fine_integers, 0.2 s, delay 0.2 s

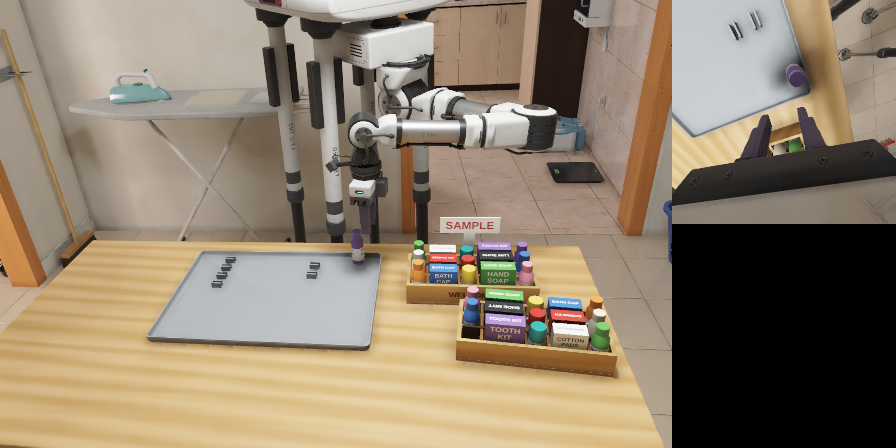R 426 -250 130, 1 -1 -100, -64 77 -1, 38. Base. Camera 1364 -864 759, -76 43 -49, 53 85 -7
42614,-24968,13040,-10731,29428,-137,3753,0,0,0

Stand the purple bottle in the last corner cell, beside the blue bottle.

37964,-25246,11842,-10624,29535,-44,3753,-12,-5,-1
